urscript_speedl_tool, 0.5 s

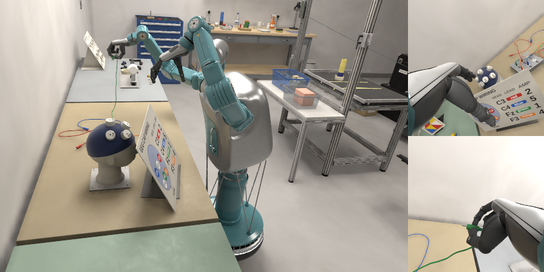R -481 443 1796, -33 93 -15, -91 -27 30, 2, tips 18 33 108, 21 54 110, 6 45 63. L -109 357 1191, 0 100 0, 96 0 28, 96, tips 15 12 123, 21 -106 124, 4 -106 125. Base. Camera 793, 4 45 89, 100 -8 0

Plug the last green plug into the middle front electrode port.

speedl(in_tool([0.000, 0.000, 0.000, 0.00, 0.00, 0.00]), a=5) # right
rq_move(255) # right
set_thumb([0.000, 0.000, 0.000]) # right
set_index([0.000, 0.000, 0.000]) # right
set_middle([0.000, 0.000, 0.000]) # right
speedl(in_tool([0.000, 0.000, 0.000, 0.00, 0.00, 0.00]), a=5) # left
rq_move(0) # left
set_thumb([0.000, 0.000, 0.000]) # left
set_index([0.000, 0.000, 0.000]) # left
set_middle([0.000, 0.000, 0.000]) # left
set_base([0.000, 0.016, 0.003])
